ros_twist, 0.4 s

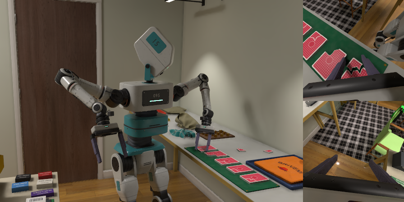R 383 -420 165, 57 0 -82, 0 -100 -1, 128. L 240 323 27, 25 -43 -87, -86 -50 0, 64. Base. Camera 1537 -1007 664, -81 56 -17, 57 82 2

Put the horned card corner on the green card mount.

right_twist: {linear: {x: 0.000, y: 0.000, z: 0.000}, angular: {x: 0.00, y: 0.00, z: 0.00}}
right_gripper: {position: 0.128}
left_twist: {linear: {x: -0.005, y: 0.006, z: -0.002}, angular: {x: 0.00, y: 0.00, z: 0.00}}
left_gripper: {position: 0.050}
cmd_vel: {linear: {x: 0.000, y: 0.000}, angular: {z: 0.000}}
